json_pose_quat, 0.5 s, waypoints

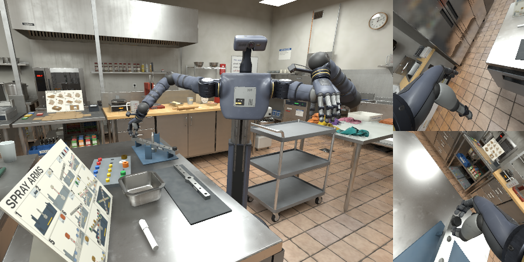R 80 -721 985, -1 0 -100, -51 -86 0, 32, tips 14 24 124, 24 70 125, 6 71 125, -10 40 61, -21 40 56. L 563 237 1246, 0 0 -100, -100 0 0, 96, tips 15 12 123, 21 -106 124, 4 -106 125, -13 -107 122, -28 -104 102. Base. Camera 1398 -80 1392, -95 -15 -26, -16 99 1
{"right": {"position": [0.080, -0.721, 0.985], "rotation": [0.001, 0.965, -0.263, -0.003], "gripper": 0.032, "thumb": [0.014, 0.024, 0.124], "index": [0.024, 0.070, 0.125], "middle": [0.006, 0.071, 0.125], "ring": [-0.010, 0.040, 0.061], "little": [-0.021, 0.040, 0.056]}, "left": {"position": [0.563, 0.237, 1.246], "rotation": [0.001, 0.707, -0.707, 0.000], "gripper": 0.096, "thumb": [0.015, 0.012, 0.123], "index": [0.021, -0.106, 0.124], "middle": [0.004, -0.106, 0.125], "ring": [-0.013, -0.107, 0.122], "little": [-0.028, -0.104, 0.102]}, "base": [0.000, 0.000, 0.000]}

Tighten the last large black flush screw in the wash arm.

{"right": {"position": [0.080, -0.720, 0.985], "rotation": [0.000, 0.971, 0.238, -0.002], "thumb": [0.015, 0.024, 0.124], "ring": [-0.010, 0.041, 0.066], "little": [-0.021, 0.040, 0.059]}}
